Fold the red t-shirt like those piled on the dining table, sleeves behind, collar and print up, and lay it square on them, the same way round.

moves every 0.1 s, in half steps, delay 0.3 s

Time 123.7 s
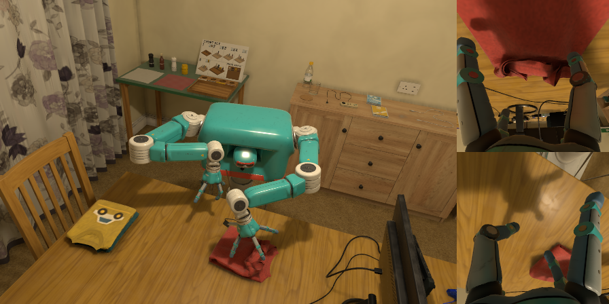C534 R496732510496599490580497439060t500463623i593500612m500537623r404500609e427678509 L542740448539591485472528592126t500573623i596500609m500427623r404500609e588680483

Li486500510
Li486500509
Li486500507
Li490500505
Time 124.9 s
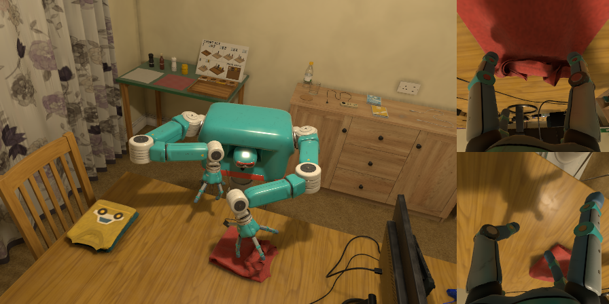C534 R496732510496599490580497440060t500463623i593500612m500537623r404500609e426678509 L542740448539591485472528592126t500573623i573500623m500427623r404500609e588680483

L504522504
L504522504
L502520504
L502516502
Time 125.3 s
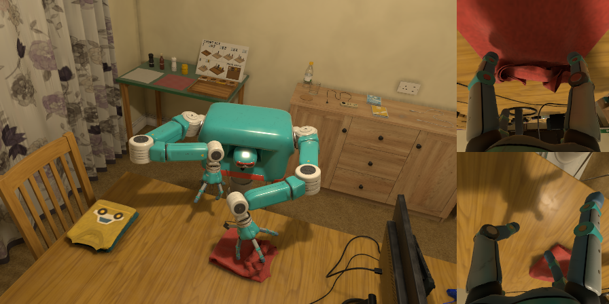C534 R496732510496599490580497440060t500463623i593500612m500537623r404500609e426678509 L542744448539591485472528592126t500573623i573500623m500427623r404500609e588683483

L508508500
L514502496
L516498494
L516498494
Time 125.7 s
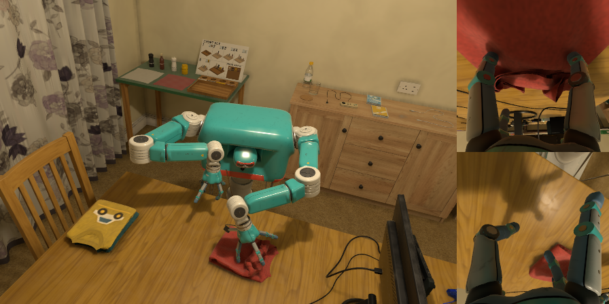C534 R496732510496599490580497440060t500463623i593500612m500537623r404500609e426678509 L543749449539591485472528592126t500573623i573500623m500427623r404500609e588685483

L516498496
L516498496
L516496494
L516496494
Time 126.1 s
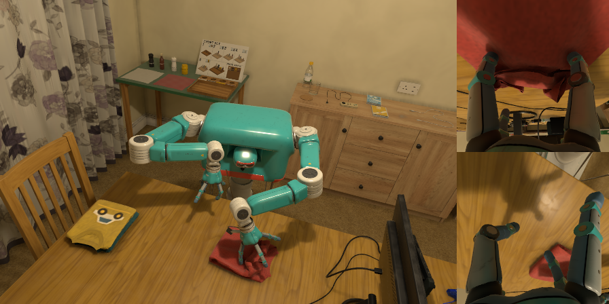C534 R496732510496599490580497440060t500463623i593500612m500537623r404500609e426678509 L546749448539591485472528592126t500573623i573500623m500427623r404500609e591685483

L514498494
L514498494
L516498494
L516498494
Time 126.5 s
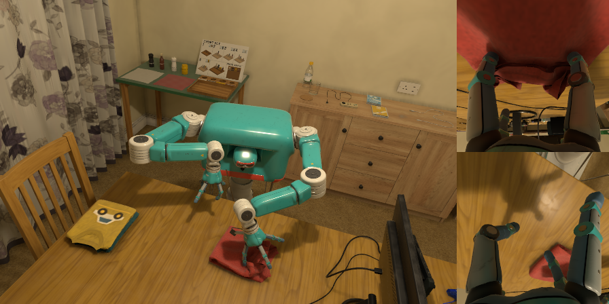C534 R496732510496599490580497440060t500463623i593500612m500537623r404500609e426678509 L549750446539591485472528592126t500573623i573500623m500427623r404500609e594685482

L516498494
L516498494
L516498494
L516498496
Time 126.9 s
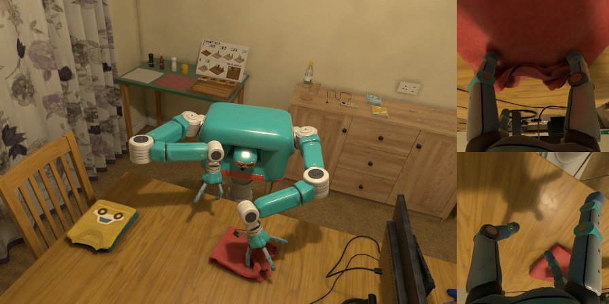C534 R496732510496599490580497440060t500463623i593500612m500537623r404500609e426678509 L553750445539591485472528592126t500573623i573500623m500427623r404500609e596685482

L514498496
L516498494
L516498494
L516498494
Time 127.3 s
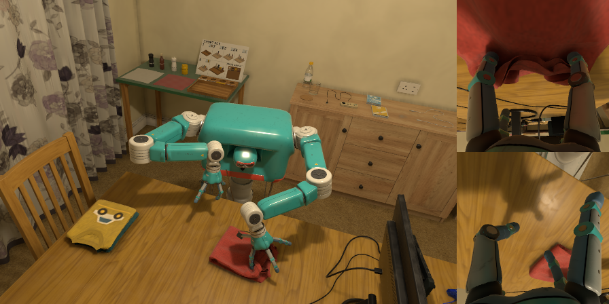C534 R496732510496599490580497440060t500463623i593500612m500537623r404500609e426678509 L556750443539591485472528592126t500573623i573500623m500427623r404500609e599685482

L514498494
L514498494
L516498494
L516498494
